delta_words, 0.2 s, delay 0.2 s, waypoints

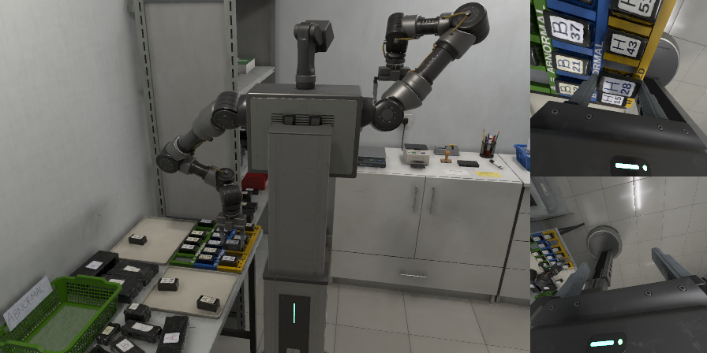R 477 341 1620, 0 100 0, 99 0 -16, 110. L -139 893 1510, 0 100 0, 98 0 -20, 71. Base. Camera 1729, 0 37 93, 100 1 0

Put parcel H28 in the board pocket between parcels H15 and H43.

R near 1 L down 3 near 1 ccw 1 close 3 B500500499
